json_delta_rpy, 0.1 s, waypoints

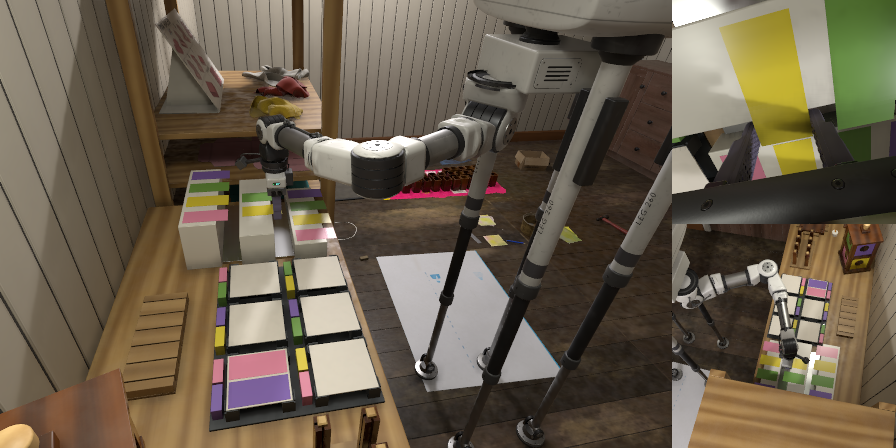R 718 -134 91, 0 -1 -100, 1 -100 1, 50. Base. Camera 753 798 659, -18 -82 -55, -98 19 4

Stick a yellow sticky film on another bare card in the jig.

{"arm": {"position": {"x": 0.0, "y": 0.0, "z": 4.1}, "rotation": {"roll": -0.1, "pitch": -0.4, "yaw": 0.5}, "grip": 0.42}, "base": {"forward": -0.1, "left": -0.3, "turn_left": 0.0}}
